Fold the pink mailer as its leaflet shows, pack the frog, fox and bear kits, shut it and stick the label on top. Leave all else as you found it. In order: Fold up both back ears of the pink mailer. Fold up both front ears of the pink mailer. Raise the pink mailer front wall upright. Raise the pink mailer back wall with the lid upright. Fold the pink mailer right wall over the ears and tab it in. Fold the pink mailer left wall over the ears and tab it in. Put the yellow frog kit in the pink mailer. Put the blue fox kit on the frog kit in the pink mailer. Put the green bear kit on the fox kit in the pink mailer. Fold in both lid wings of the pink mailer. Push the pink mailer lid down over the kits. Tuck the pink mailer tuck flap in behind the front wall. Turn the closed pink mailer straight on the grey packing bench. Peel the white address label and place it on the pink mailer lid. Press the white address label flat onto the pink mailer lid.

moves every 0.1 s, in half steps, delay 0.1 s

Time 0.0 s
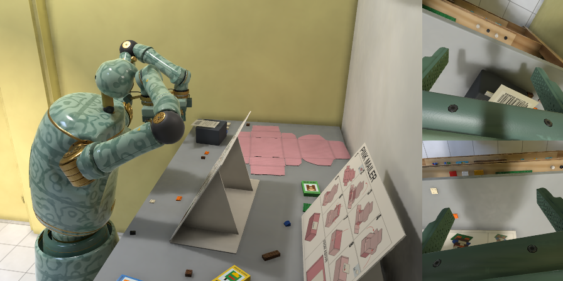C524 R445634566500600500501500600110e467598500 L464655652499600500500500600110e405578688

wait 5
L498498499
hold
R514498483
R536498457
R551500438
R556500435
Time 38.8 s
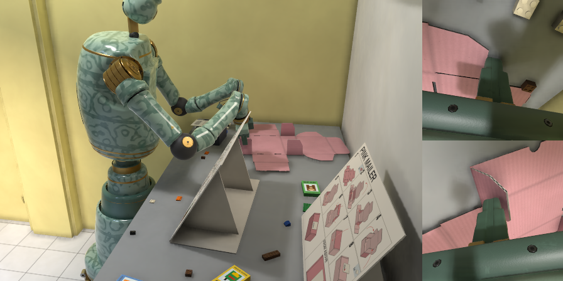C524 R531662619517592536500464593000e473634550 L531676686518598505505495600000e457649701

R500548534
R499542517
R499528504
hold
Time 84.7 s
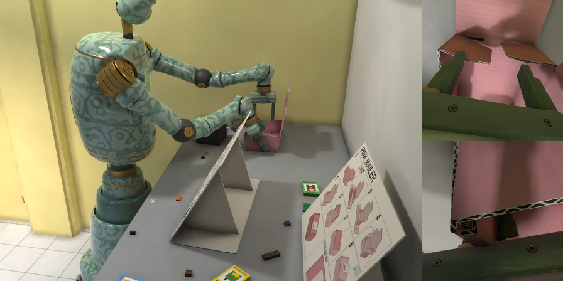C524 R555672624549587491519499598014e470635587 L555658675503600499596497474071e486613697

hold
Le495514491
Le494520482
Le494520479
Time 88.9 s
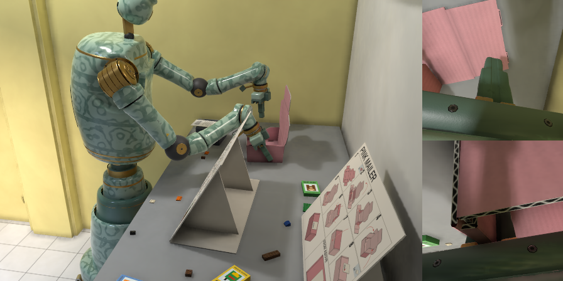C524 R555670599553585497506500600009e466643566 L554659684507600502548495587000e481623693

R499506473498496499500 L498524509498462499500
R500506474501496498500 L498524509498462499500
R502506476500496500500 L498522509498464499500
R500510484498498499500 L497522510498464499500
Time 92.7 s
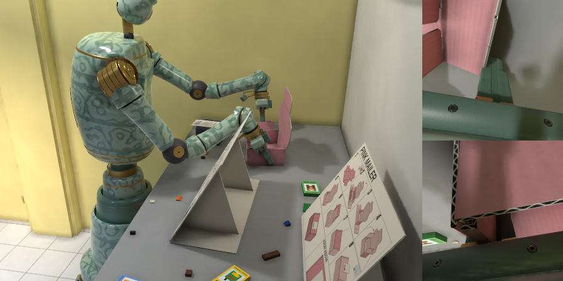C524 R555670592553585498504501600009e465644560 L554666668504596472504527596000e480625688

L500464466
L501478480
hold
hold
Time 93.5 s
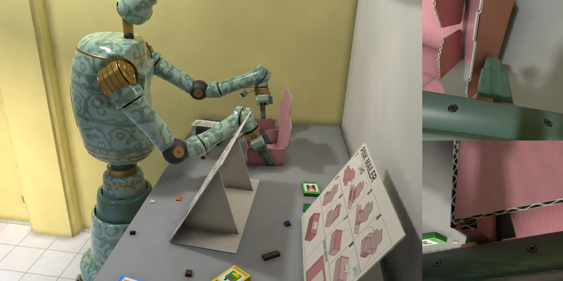C524 R555670592553585498503500600009e465644560 L553660663504596471505529596000e481623685

L501540521
L501552521503500500500
L501552514506500499500
L502550507508500499500
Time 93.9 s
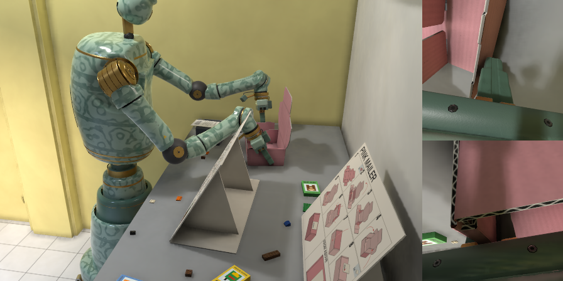C524 R555670592553585498503500600009e465644560 L553668667505596472504527596000e480625687

L502542501508500499500
L501524498506500499500
L500508497
L500492487497500500500
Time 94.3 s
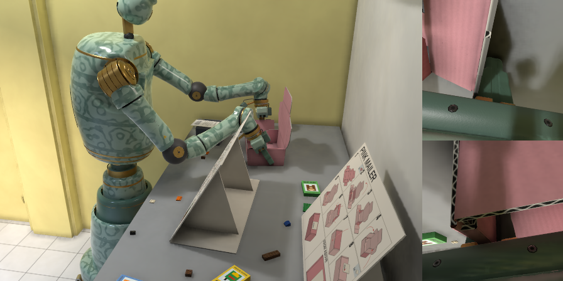C524 R555670592553585498503500600009e465644560 L553675668505597477505523597000e479626687

L501482477492500501500
L500470474490500500500
L499462479491500498500
L498462483495500488500
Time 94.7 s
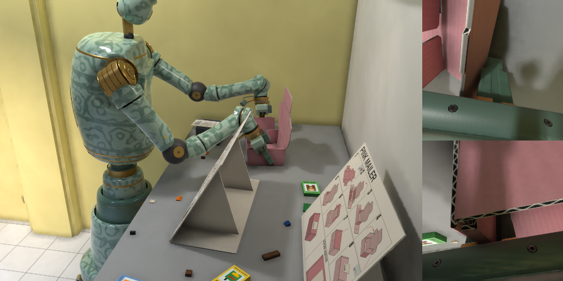C524 R555670592553585498503501600009e465644560 L553670665505596472504528596000e479626686

L496466489498502475525
L499470494498502467500e460546514
L506476492498500465532e462542518
L516478490496500463500
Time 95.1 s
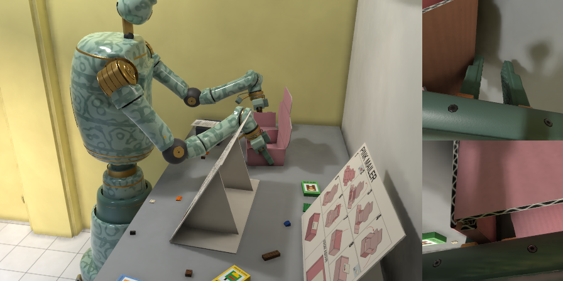C524 R555670592553585498503500600009e465644560 L553663662523593470510528595039e474633687

L518480481491504464521
L514482470487506469500
L510486459486506476507
L508490450488506483500
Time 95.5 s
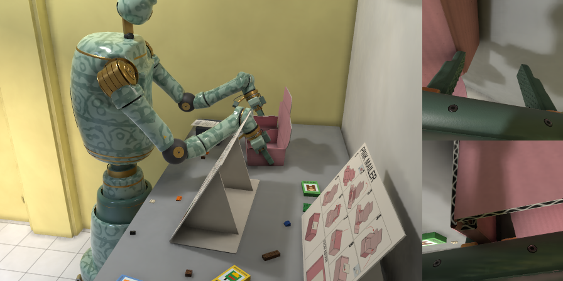C524 R555670592553585498503500600009e465644560 L556659657544582463520531593077e467639689

L506494448492504491509
L503498461495504496500
L501502483498502499486
L499504489
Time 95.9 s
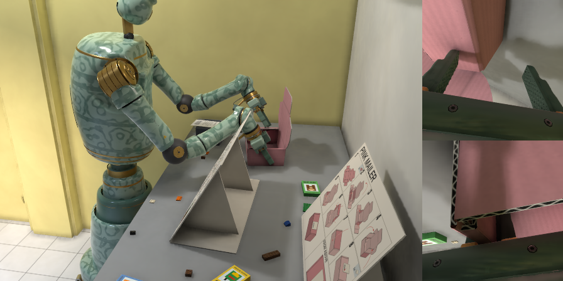C524 R555670592553585498503500600009e465644560 L557658649548577458525534591085e465641686

L497504482499500502476
L498506477
L497508479502500501490
L495506481504498501500
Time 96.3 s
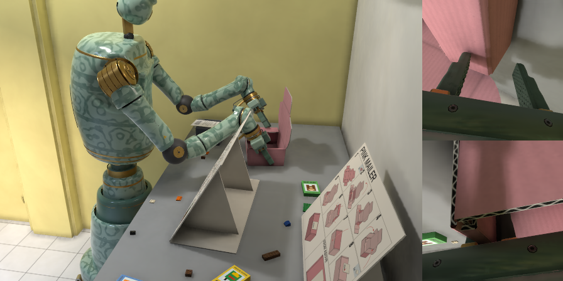C524 R555670592553585498503500600009e465644560 L557657645548576457525535590048e465641685

L496506483506498502490
L496506483509496502500
L496506486509496502500
L499506489
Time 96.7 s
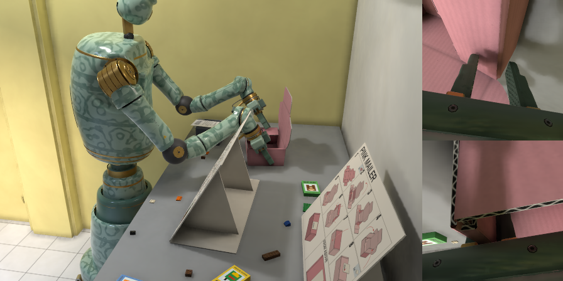C524 R555670592553585498503501600009e465644560 L556657641549578461523531592037e465641682

hold
hold
hold
L499514502514490501496
L497522500527482502500
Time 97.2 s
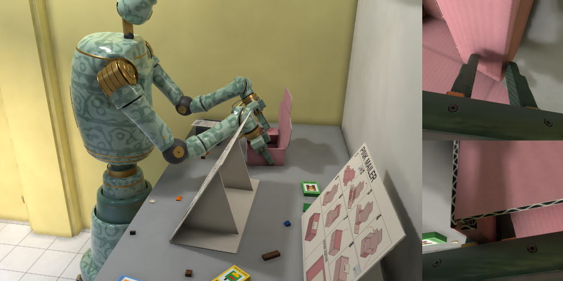C524 R555670592553585498503501600009e465644560 L556657640549578462523531592037e465641681

L496530499530480501500
L496534499529482503496
L497538500526482503500
L498538499522486502491
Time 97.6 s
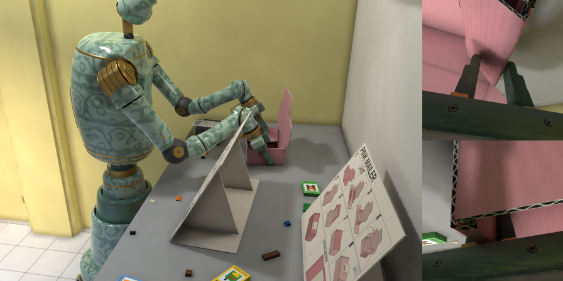C524 R555670592553585498503501600009e465644560 L555661641554583486510511599031e464641676

L499538502513492503494
L498538499505498504490
L500538503
L499536504497500503500
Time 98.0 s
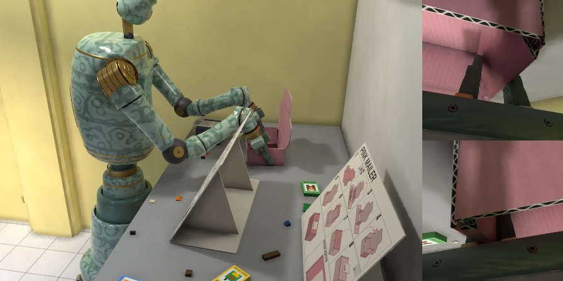C524 R555670592553585498503501600009e465644560 L555666642555584500503499600022e464641674

L500532503
L500522500
hold
hold
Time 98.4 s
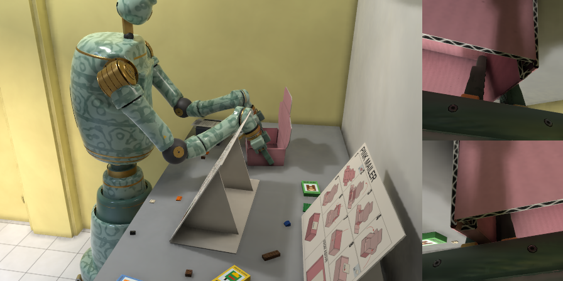C524 R555670592553585498503501600009e465644560 L555669643554584499503499600017e463642676

hold
L500516503500500503494
L501518506500500503491
L499518504
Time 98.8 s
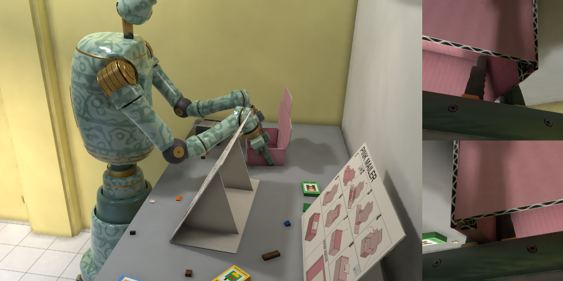C524 R555670592553585498503501600009e465644560 L555670643554584499503500600016e463642676

L500516500
hold
L500516500
L500522500
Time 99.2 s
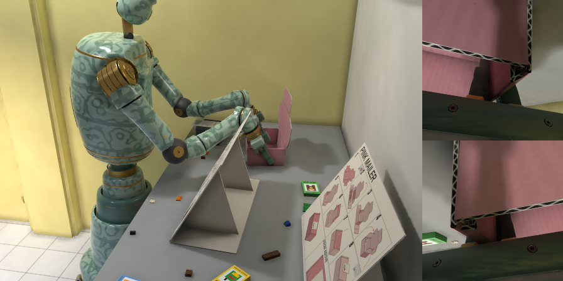C524 R555670592553585498503501600009e465644560 L555670643555584499503500600011e463642676

L500530500
L500534500
L500534500
L500534500
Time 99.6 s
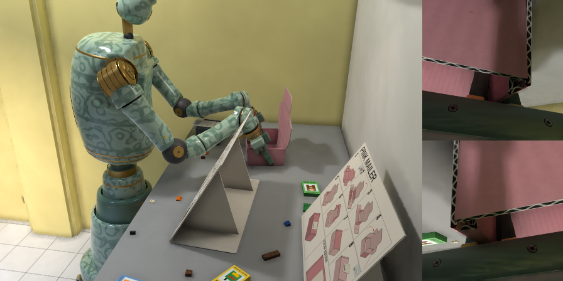C524 R555670592553585498503501600009e465644560 L555672644555584499503499600010e463642677

hold
L501530498
hold
hold
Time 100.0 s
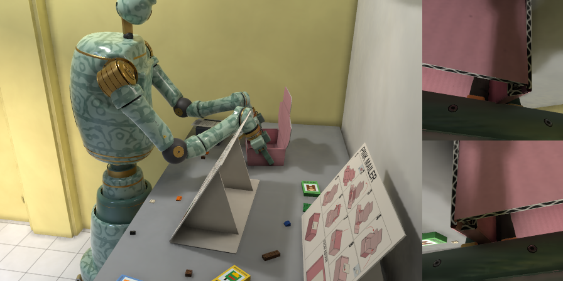C524 R555670592553585498503501600009e465643560 L555673644553585500503499600010e463642676

hold
L502530501498500499504
L502536504
L503536505498500499500
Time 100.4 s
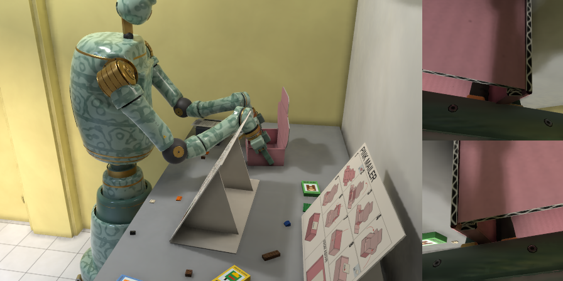C524 R555670592553585498503500600009e465644560 L555673644553585499503499600013e463642676

hold
hold
hold
hold
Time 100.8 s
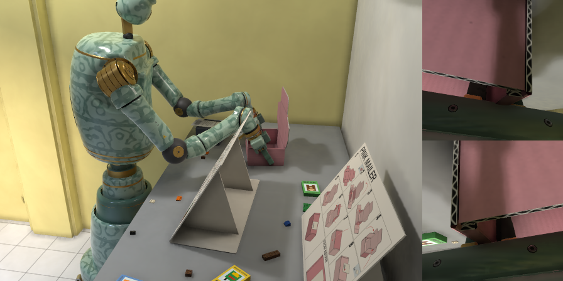C524 R555670592553585498503500600009e465643560 L554673643551586498503501600014e464642676

R500508503 L503522505501500496514
R500502503 L503512503
R500500503 L503504500
R500498503 L501498498501498493500
R500496503 L501498498
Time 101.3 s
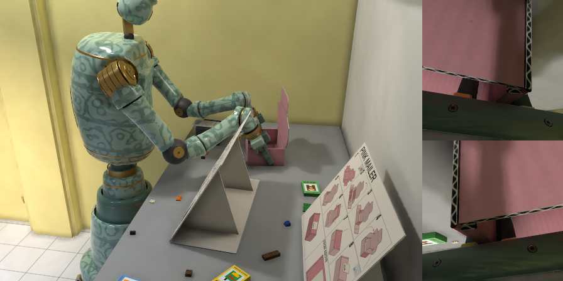C524 R555671592553585498503501600009e465644560 L554673643551586498504500600028e463642676

L498496499
L490470502
R497500503 L483438502
R488500508500496500500 L477418502e500494482
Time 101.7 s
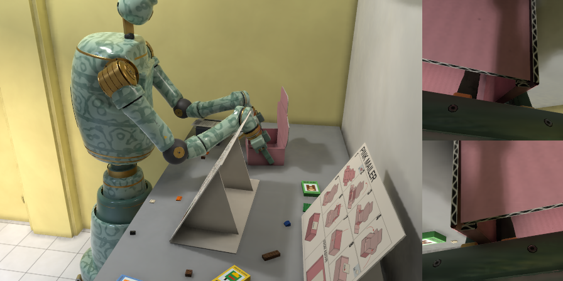C524 R556670592553585498503500600009e465644560 L554670643553585498503500600028e462643675

R479500516500494500500 L472412503e503492474
R472500521500492500500 L465420502
R468500526500490500500 L459436503
R470500524500492500500 L455448504e490502481
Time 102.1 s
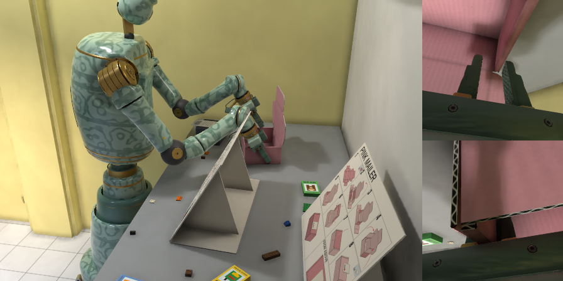C524 R552670595553585500499500600009e462645561 L548652643554584498503501600028e462642670

R475500521500494500519 L454454506502500501540e489502488
R487500513 L460456514501504498540e489504488
L471456520500510497540e496504499
L483456527499514494513e505502519
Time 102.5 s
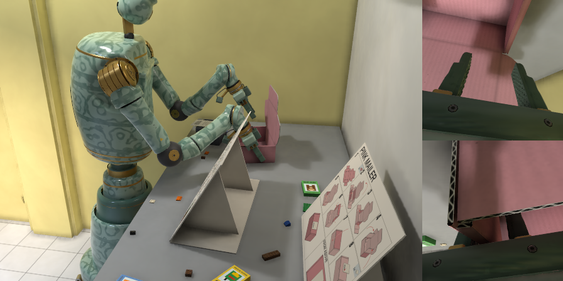C524 R547670599553585503494501600028e459647561 L539641645555584497504501600067e459642666

R500494500 L492456532498518490500e510500526
R493472499 L496456533498520490500e509500520
R486446499 L499458533498518490500
R483426499e507496516 L502458533498516490500
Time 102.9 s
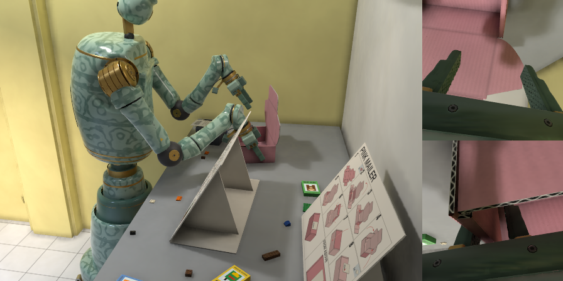C524 R547668599553585503494500600028e460647562 L537632651559580488517502599080e460643670

R480414499500498500540 L500458534498518490500
R478414498501492498540 L500456534498518490500
R477424497503486497537 L499458533498518490500e520490527
R478436498504478495500 L500456531496518489500e520490548
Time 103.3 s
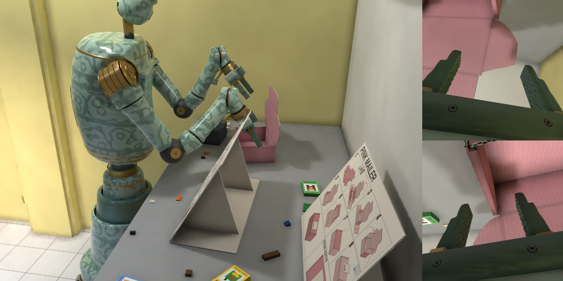C524 R542650599554584505491500600068e461646567 L538622658562575478530502595080e464641672

R480444499504468493500 L499456533496518489500e523488560
R479448501504464493500 L499456533496518489500e522486567
R477450499504466493500 L497458532498518490500e520484573
R477448499505466494500 L497456532498518490500e516480575
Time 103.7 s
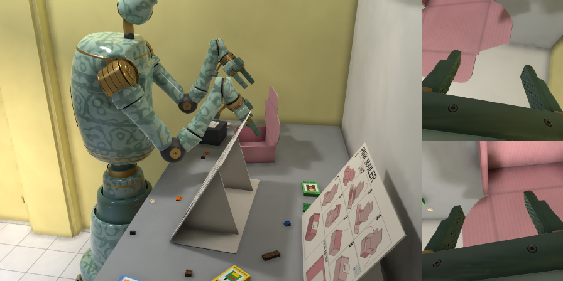C524 R538638599555581519470498595079e462646567 L538613665564570468543502590080e468638684

R477448499505464494500 L499456533498518490500e513476575
R477446499505464491500e522484464 L499456533496518489500e509476574
R476448498505466491500e528478435 L499458530496518489500e503476565
R476448498505466494500e530470423 L499474517
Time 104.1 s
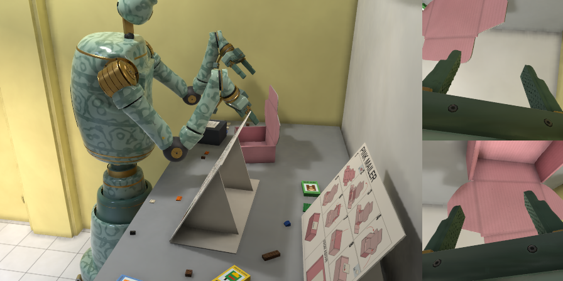C524 R533626599553577536446497584079e465644564 L538604672564564458555500584080e471633700

R476450498505464494500e528466425 L499490504
R474450497505464494500e524464427
R473448498505464494500e521462434
R473446498506464492500
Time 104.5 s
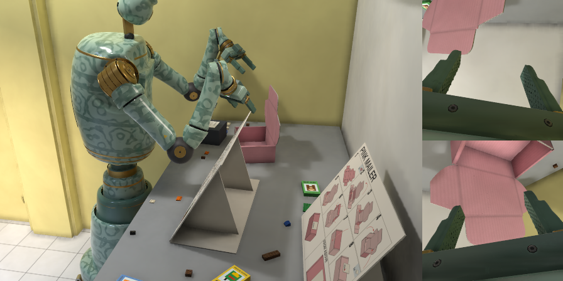C524 R527615598545573551426499568079e471637548 L538601674564562454559500581080e472631705

R476450498506466492500
R486470499504480495500
R494490501
L499500502
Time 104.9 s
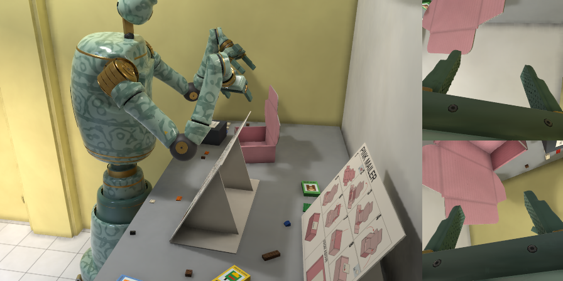C524 R523606598536569563413501550079e474631540 L538601674564562454558500581080e472631705

hold
hold
hold
B500498497
B499493486
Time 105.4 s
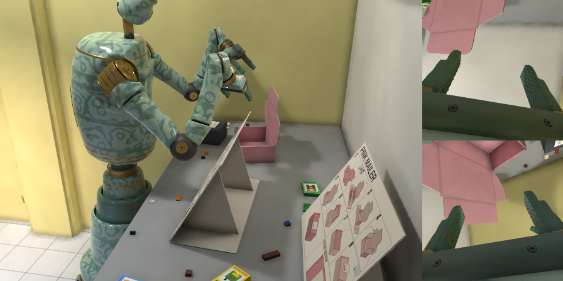C524 R523606598536569563413500550079e474630540 L538601674564562454558500581080e472631705

B498486472
B497479457
B495473445
B494469436
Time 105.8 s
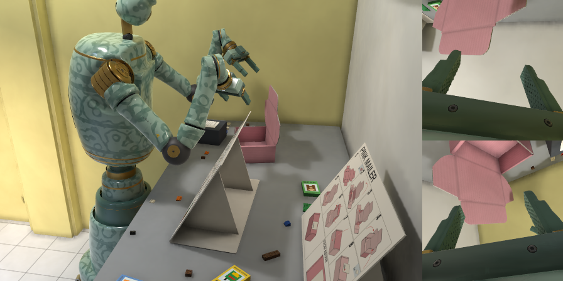C524 R520606584541569560417501556079e467630529 L541601659560562449564500576080e477631694

B494466431
B493464426
B493464426
B494466431
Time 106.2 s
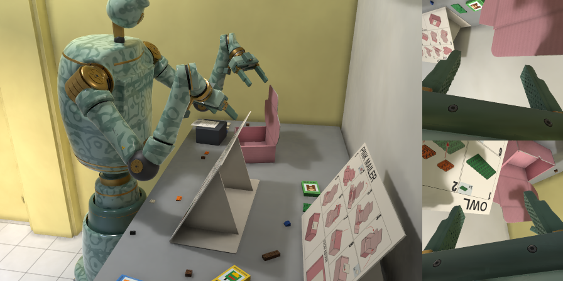C524 R506606545552569550430500572079e443630503 L542601614548562438579500562080e487631662

B495470440
B495475449
B497481462
B498488476
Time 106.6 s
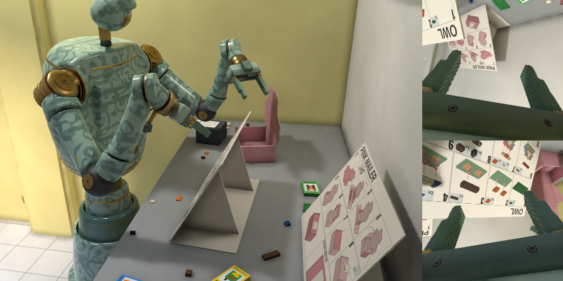C524 R487606513560569540445500583079e417631484 L535601575536562431589500546080e490631632

B499496491
hold
hold
hold
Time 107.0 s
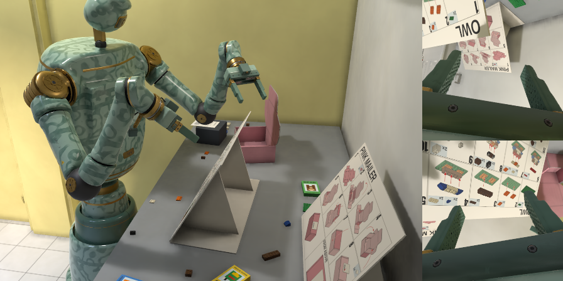C524 R482606507562569537448500586079e411631480 L532601566533562429591500542080e489631625

hold
hold
hold
hold
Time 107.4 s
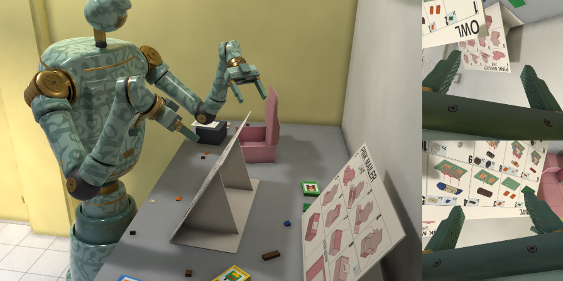C524 R482606507562569537448500586079e411630480 L532601566533562429591500542080e489631625

hold
R499498502e504500493 L497498500e509500505
R499496502e507500485 L499496502e516502506
Re508502481 Le522502508
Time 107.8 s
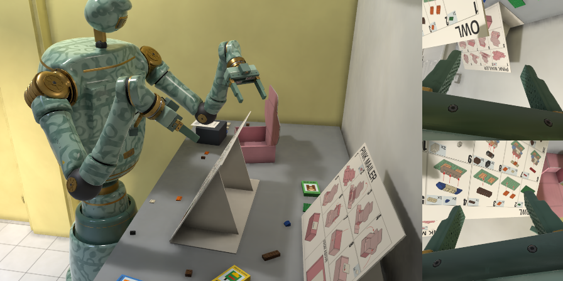C524 R482606507562569537448501586079e411631480 L532601567534562429590500543080e490631626

Re511502478 Le524502509
Re512502476 L497498500e527504512
Re514502473 Le531504513
Re517502470 Le535502514
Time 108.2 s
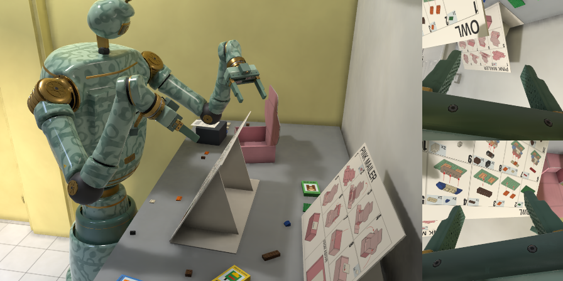C524 R482606507562569537449501586079e413631475 L532601567534562429590500543080e495632628

Re518500468 L497498500e537502515
R500496500e518500468 Le538500516
Re520500470 Le538500516
Re520500470 L497498500e537500515
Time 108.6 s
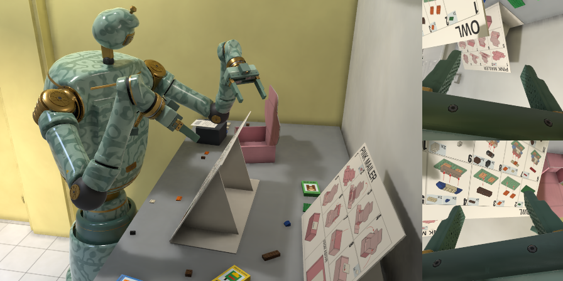C524 R482606507562569537449500586079e417631469 L532601567534562429590500543080e503633631

Re519498471 Le537498512
Re517498473 L497498500e535498511
Re519498474 L497498500500502500500e532498511
Re519498477 Le531496510
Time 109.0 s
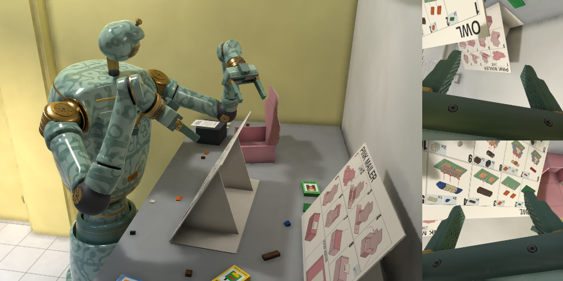C524 R482605507562569537449500586079e421631463 L532600566534562429590500543080e511632634

Re518498478 L499500502e529498509
Re518498478 Le528498507
Re519498480 Le527498504
R500500500e518500481 L497500500e526496503
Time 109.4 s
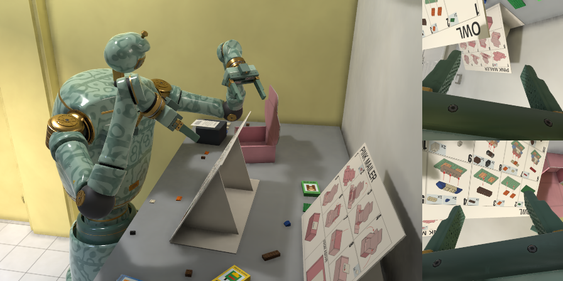C524 R482605507562569537449500586079e425630458 L532601567534562429590500543080e517632636

Re518500484 Le523498503
Re516500487 Le519498502
R499500502e510500490 Le514498501
Re506500492 L499500502e510500500
